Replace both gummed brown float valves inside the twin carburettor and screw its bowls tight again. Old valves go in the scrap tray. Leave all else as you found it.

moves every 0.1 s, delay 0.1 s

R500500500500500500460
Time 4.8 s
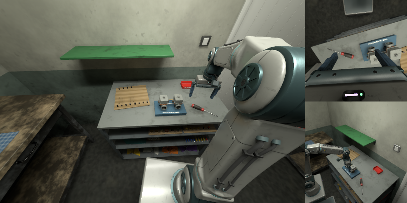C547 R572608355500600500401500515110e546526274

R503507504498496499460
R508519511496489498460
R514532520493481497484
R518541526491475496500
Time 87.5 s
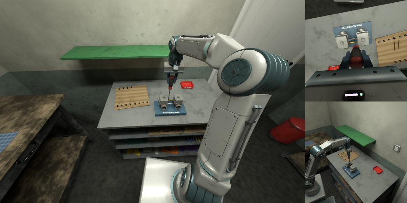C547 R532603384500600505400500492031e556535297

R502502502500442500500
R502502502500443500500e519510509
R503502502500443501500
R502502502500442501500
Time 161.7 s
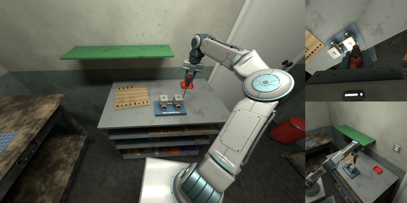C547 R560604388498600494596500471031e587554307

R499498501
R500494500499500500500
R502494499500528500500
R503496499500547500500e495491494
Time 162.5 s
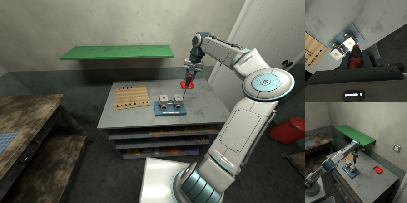C547 R560602388496600495582500442031e585552306

R502500498500557500500e491487487
R501500497500557500500
R499500497500557499500
R499499497500557499500
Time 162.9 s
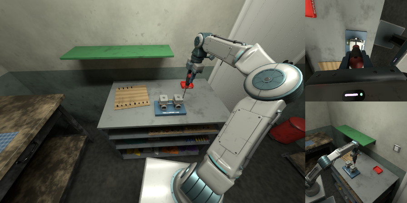C547 R561602387494600499512500401031e580545301

R499499498500556500500
R499499499500556500500e485489492
R498499498500557500500
R498500498500557500500
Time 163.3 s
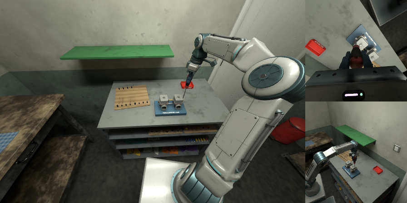C547 R561602386496600503434500425031e573539296

R497499499500557500500
R497500500500557500500
R497500500500556500500
R498499501500556500500e489499502
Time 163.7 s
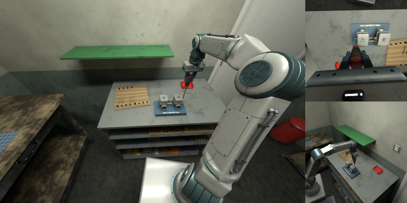C547 R560602386500600505400500499031e565536295

R498499502500557500500
R499500502500557500500
R498500502500557500500
R499499502500557500500
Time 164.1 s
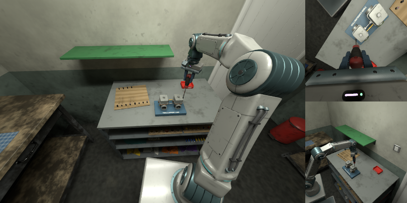C547 R559602386505600503440501580031e559535297

R500500503500557500500
R500500503500557500500
R501499503500556500500e495503508
R501500502500556500500
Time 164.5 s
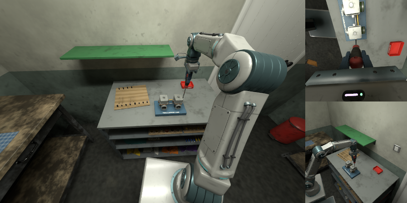C547 R558602387505600499510501600031e555536300

R502500502500557500500
R501500501500557500500
R501499501500557499500
R501500501500553499500e498503503
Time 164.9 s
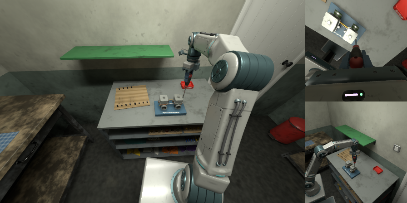C547 R559602388503600495580501560031e553538303

R502502501500533500500
R502503500500512500500
R500503499
R499503499500500500500
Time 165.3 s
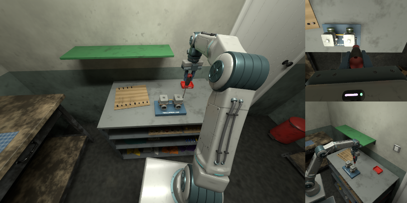C547 R560602388501600494599500513031e553538304

R500502498
R501501497
R501501497
R501501496
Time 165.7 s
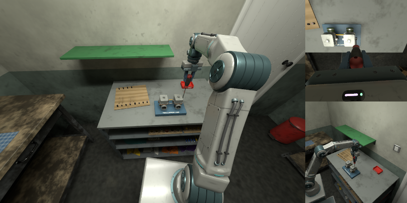C547 R559603388500600495599500513031e553538303

R501501496
R501501495
R501501495
hold
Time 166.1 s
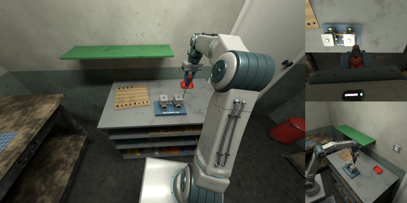C547 R560603387500600496599500513031e553537301

R500502500
R499503504
R499503504
R500503502
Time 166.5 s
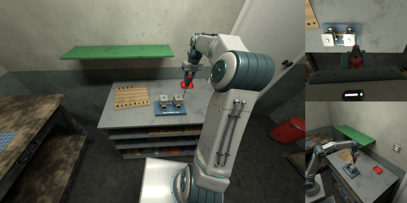C547 R560603387500600495599500513031e553537303

hold
hold
R500501500500477500500
R499501499500453500500
